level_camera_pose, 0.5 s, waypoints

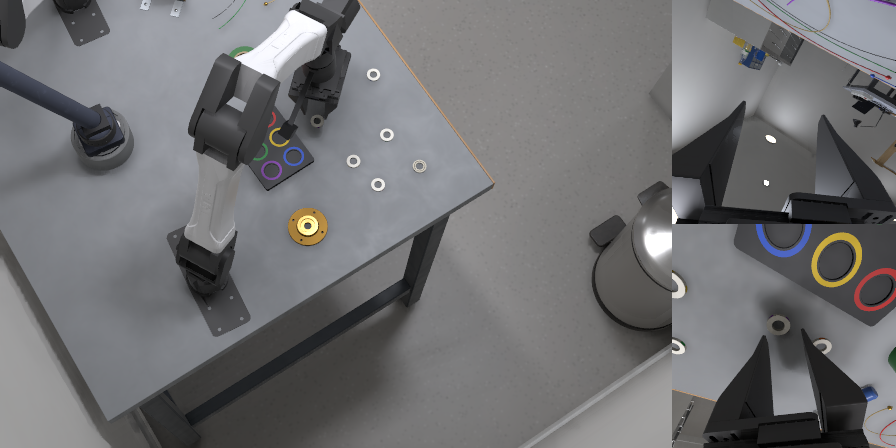R -20 1549 742, 4 100 6, -97 3 25, 35. L -284 1465 1104, 96 22 16, -23 30 93, 75. Camera 1574, 1 95 33, 100 -1 0
R495887435504600506403503525035 L429866526596522516477530593075

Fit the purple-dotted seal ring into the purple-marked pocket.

R496890433503600506403501525035
